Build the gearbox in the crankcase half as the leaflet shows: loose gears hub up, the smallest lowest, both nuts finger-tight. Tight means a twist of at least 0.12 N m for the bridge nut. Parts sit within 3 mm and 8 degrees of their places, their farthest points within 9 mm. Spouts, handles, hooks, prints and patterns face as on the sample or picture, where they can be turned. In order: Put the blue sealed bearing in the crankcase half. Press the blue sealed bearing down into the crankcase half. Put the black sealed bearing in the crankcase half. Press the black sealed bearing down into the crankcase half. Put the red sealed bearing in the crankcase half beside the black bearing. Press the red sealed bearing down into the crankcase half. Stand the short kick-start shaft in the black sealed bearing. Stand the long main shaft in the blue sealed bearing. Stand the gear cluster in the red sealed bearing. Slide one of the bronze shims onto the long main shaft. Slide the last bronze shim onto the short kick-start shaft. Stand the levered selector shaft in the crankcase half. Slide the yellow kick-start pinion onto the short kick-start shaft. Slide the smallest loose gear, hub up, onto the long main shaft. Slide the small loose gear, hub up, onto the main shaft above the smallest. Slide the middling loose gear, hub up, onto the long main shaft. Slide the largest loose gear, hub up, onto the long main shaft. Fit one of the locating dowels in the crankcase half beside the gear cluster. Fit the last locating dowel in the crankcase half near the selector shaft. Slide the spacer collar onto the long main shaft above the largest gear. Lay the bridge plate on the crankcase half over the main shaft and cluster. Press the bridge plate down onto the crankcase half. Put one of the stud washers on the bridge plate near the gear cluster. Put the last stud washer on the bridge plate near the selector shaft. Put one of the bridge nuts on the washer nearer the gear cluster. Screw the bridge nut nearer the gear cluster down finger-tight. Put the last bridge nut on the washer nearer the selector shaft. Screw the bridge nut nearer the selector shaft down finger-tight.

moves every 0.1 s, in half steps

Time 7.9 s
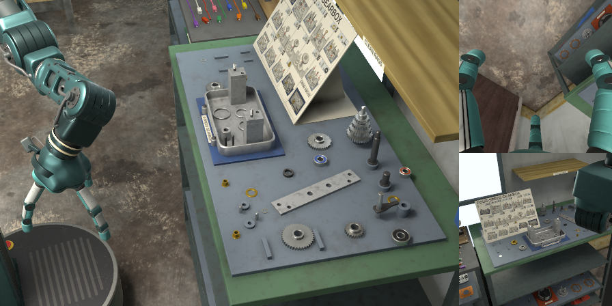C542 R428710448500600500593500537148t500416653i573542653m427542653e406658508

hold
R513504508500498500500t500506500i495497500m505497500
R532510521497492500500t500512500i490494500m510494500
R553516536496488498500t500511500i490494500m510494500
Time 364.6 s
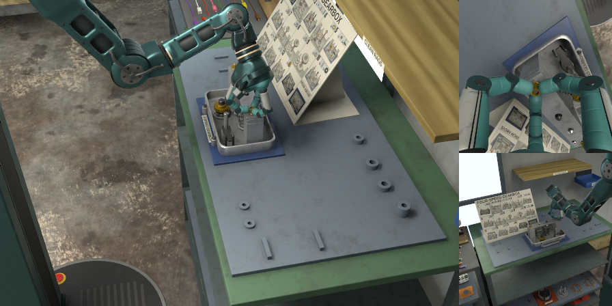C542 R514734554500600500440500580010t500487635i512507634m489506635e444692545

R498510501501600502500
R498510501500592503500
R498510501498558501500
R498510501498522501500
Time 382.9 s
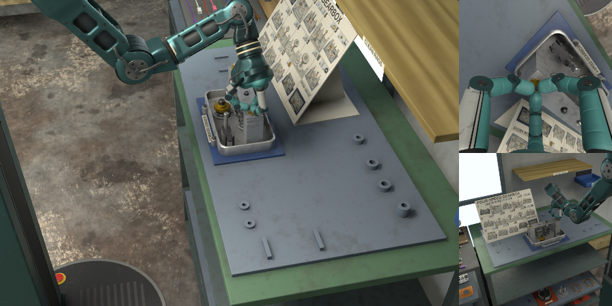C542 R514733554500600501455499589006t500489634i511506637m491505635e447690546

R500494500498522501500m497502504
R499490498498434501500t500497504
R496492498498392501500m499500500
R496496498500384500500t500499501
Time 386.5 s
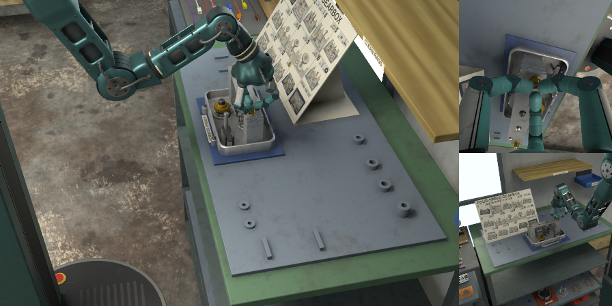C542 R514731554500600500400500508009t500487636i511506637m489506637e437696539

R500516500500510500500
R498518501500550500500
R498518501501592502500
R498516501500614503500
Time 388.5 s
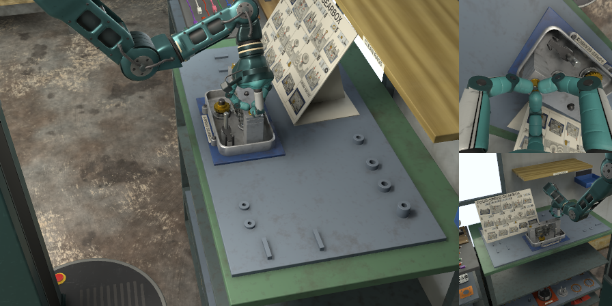C542 R515733554500600501472499596008t500487636i511507637m491505635e449688547

R498488501498434501500m496502505
R494490499500394500500t500502499m496502504
R496496498500384500500m500500499
R498506497500382500500t500499500
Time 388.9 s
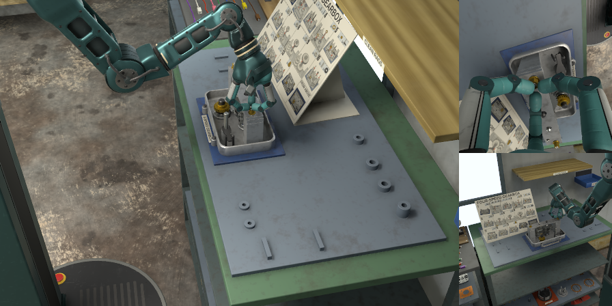C542 R514731554499600500412499548008t500489636i511506637m488507638e441694543

R500512497500400497500t500499501m502499498
R503516498500482497500
R500516500500570500500
R498516501500610503500t500497503
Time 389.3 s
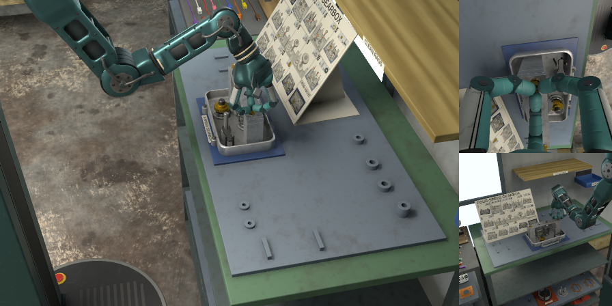C542 R514733554500600501414500552007t500490634i511506636m489506637e439695541

R498514501500620503500
R498506501498620501500t500496505
R500500500497606502500t500496505
R500494500497522502500t500496505
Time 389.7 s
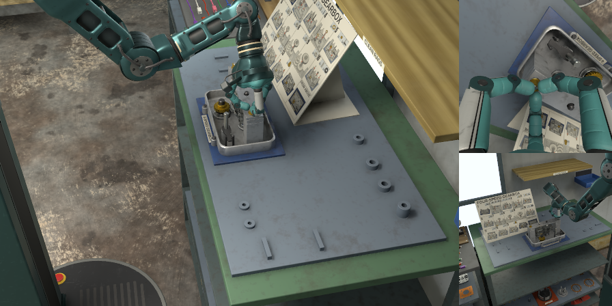C542 R514733554500600501471499596008t500489634i511506637m489506637e449688547

R497490500498434501500t500495505
R496492498500394500500t500496504
R496496495500384500500
R498506497500382500500t500502499
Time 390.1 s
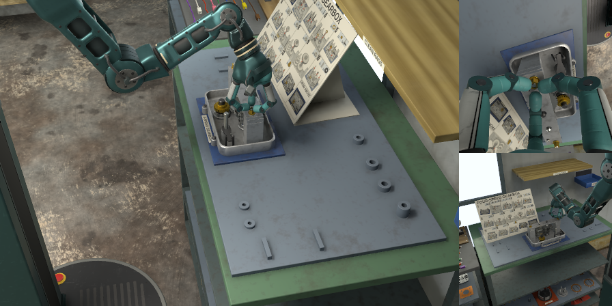C542 R514731554499600500412499547010t500485640i511506637m489506637e441694543

R500514497499400498500t500503497
R502516499499482498500
R498518501500570500500t500502498
R498514501501610502500
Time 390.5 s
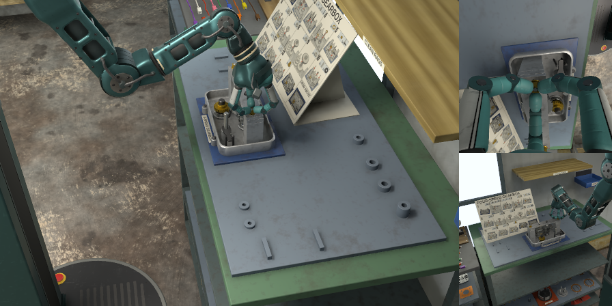C542 R514733554500600500409500542009t500487636i511506636m488507637e439695541

R498510501500620503500
R500502503497620502500
R500494500497604502500
R500488500498522501500m502499499
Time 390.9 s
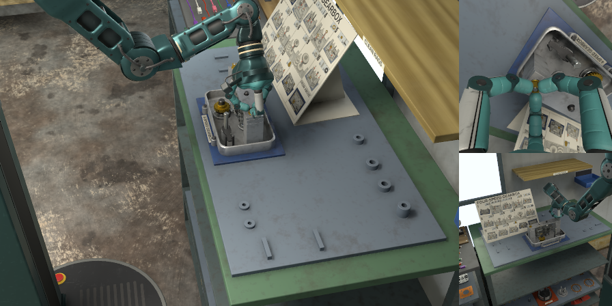C542 R514733554499600501472499596010t500487636i511507637m488507637e449688547

R498486501500434500500
R496490501500392500500t500501500
R496494498499384498500m499500500
R498504497499384498500
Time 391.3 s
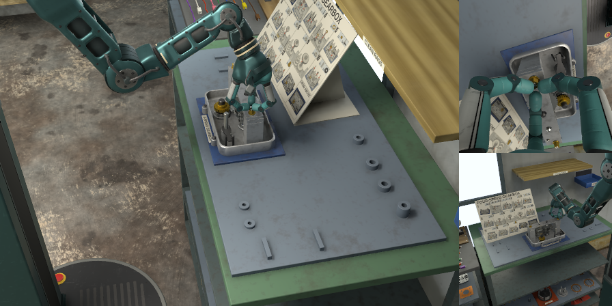C542 R514731554499600500412499548007t500488636i511506637m490506636e441694543

R500514497500400500500t500499501
R503518498500482500500t500499500
R500518500500570500500
R498516501500610500500t500497503
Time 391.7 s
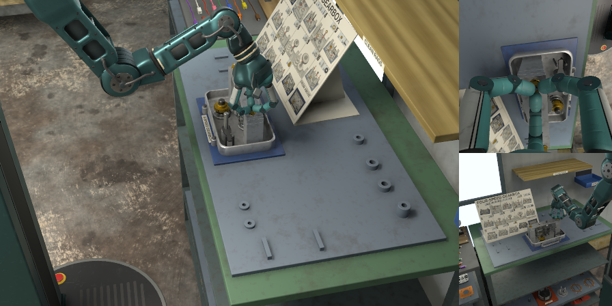C542 R514733554500600500414500552007t500490633i511506636m489507636e439695541

R498512501498620501500m501500500
R498506501500622503500t500496505
R500498500500604503500
R500492500497522502500t500496505
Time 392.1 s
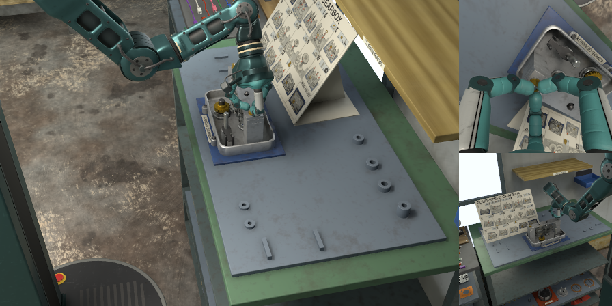C542 R514732554500600501472499596008t500488635i511507637m489506636e449688547

R499490498498434501500t500496505
R496492498500392500500
R495496496499384498500
R498506497499384498500t500501498
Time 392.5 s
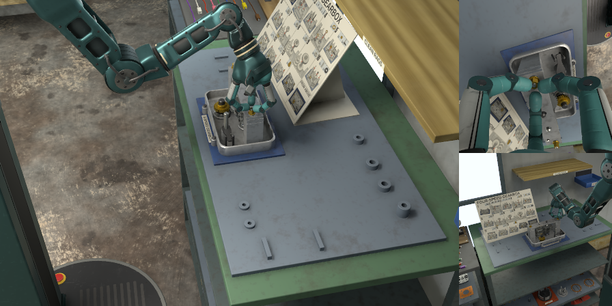C542 R514731554499600500412499547010t500485639i511506637m489506636e441694543

R500514497500400500500t500502497
R502516499500482500500t500503497
R500518500500570500500
R498516501498610501500m499501502
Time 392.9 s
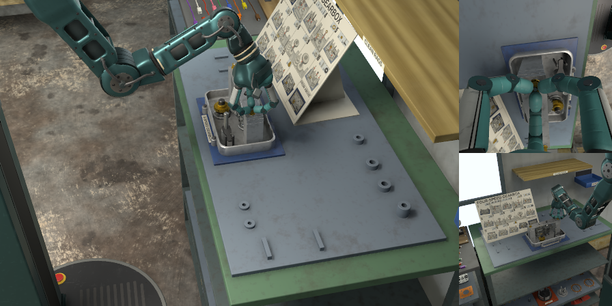C542 R514733554500600501414500552008t500487636i511506636m491505634e439695541

R498512501498620501500m498501503
R498506501500620503500m498501504
R500500500498604504500t500502500
R500494500497522502500m497502505
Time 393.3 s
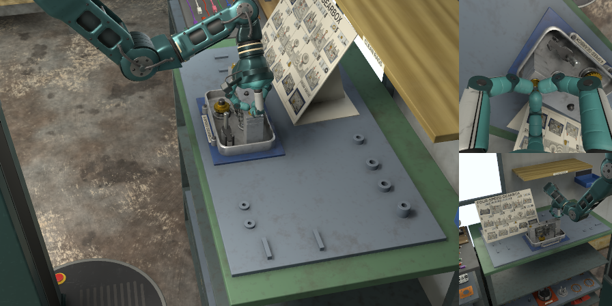C542 R514733554499600501472499596008t500487636i511507637m490505635e449688547

R498488501497434500500
R496490501500394500500
R496496498500386500500m499500500
R498500497500384500500t500499500m501499498
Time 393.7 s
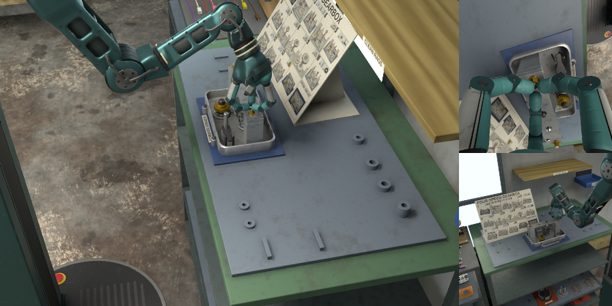C542 R514731554499600500418499557009t500489636i511506637m488507639e441694543

R500500497499390498500
R503500498500432497500
R502500499502476499500
hold
